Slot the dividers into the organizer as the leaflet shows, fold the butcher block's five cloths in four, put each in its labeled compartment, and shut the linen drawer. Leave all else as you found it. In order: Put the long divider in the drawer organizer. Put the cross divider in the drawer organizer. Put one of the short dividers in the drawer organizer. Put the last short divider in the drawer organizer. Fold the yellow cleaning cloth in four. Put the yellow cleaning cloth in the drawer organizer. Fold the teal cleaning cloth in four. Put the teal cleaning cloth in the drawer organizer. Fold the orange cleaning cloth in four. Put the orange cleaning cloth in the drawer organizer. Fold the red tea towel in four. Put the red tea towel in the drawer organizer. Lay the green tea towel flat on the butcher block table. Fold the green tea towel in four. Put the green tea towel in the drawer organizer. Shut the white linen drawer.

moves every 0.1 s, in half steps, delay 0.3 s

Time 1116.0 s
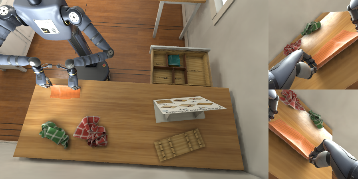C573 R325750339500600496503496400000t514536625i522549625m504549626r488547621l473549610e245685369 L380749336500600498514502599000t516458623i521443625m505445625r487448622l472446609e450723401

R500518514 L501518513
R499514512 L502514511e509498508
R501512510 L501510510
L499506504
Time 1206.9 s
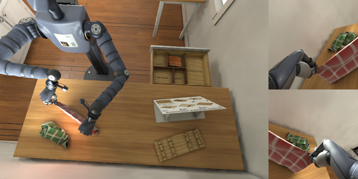C573 R368709293487598482444478420000t513542623i521546624m503553627r487547621l472549609e312645333 L429709250488598483559521578000t517463625i522451625m504455625r487453622l473451610e484698340

R528532541504500498500e528522490 L527532542504500498500
R526534539504500498500e530522491 L528532541504500498500
R526536539504500498500 L529534539504500498500
R526536539 L528536538504500498500
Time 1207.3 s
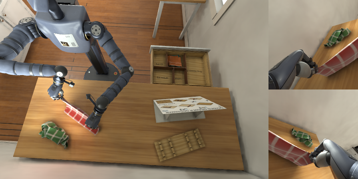C573 R374715302489598484443481420000t512543623i521546624m503553627r487547621l472549609e318647331 L435715259489598485559518578000t517463625i522451625m504455625r487453622l473451610e492702348

R526536539504500498500 L525538538
R528536538 L525536538504502498500
R526536537502500497500 L528536538504500498500t500480493
R526538537502500497500 L528538538504500498500
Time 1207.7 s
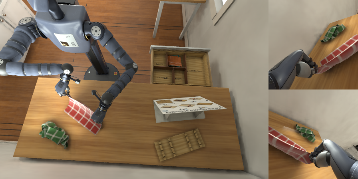C573 R380722311490599487443483420000t512543623i521546624m503553627r487547621l472549609e325653329 L441722268491599488559515579000t517463625i522451625m504455625r487453622l473451610e499704357

R523540537504500498500e528544497 L523540537504500498500
R523542534504500498500e520566499 L521542533504500498500e513498521
R520544531504500498500e512586501 L522544529504500498500e520498535
R518548527e508590506 L520548528502500497500
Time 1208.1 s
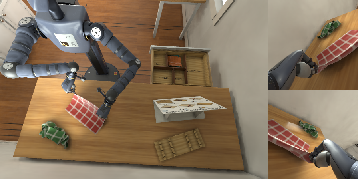C573 R387731320492599489443487419000t512543623i521546624m503553627r487547621l472549609e333662328 L448731277493599490560512579000t517463625i522451625m504455625r487453622l473451610e507705368

R518550527502500497500e513572509 L518548527502500497500
R517548526502500497500e515556510 L517546526504500498500
R516542523504500498500e512548511 L516542523
R514538519e511542509 L514538519504500498500
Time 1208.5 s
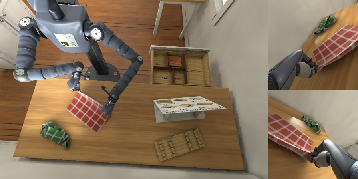C573 R391740326493599491442489419000t512543623i521546624m503553627r487547621l472549609e335676328 L452740283494600492560510579000t517463625i522451625m504455625r487453622l473451610e510705373

R512532518502500497500e508536510 L512534518
R509528516502500497500e505534511 L509530516502500497500
R508524513502500497500e502528508 L508522513502500497500
R506520509504500498500e500524507 L506518509504500498500
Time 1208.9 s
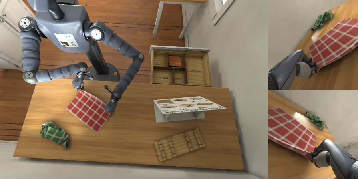C573 R394749331495600493442492419000t512543623i521546624m503553627r487547621l472549609e338687330 L455749288496600495560507580000t517463625i522451625m504455625r487453622l473451610e512705378

R504514508e498520506 L506514506504500498500
R503512507504500498500e496520507 L503512507
R504510505e496518507 L503512507502500497500
R502506504501500498500
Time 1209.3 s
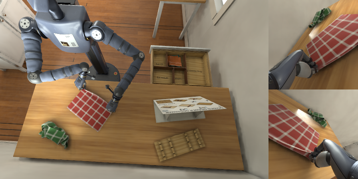C573 R396754333497600496442495419000t512543623i521546624m503553627r487547621l472549609e338693332 L457754291497600497560504580000t517463625i522451625m504454625r487453622l473451610e512705380

hold
hold
hold
Rt504510496i499495498m501494497r500502501l499502500 Lt499483494i498508497m500501499r500498500l499498500
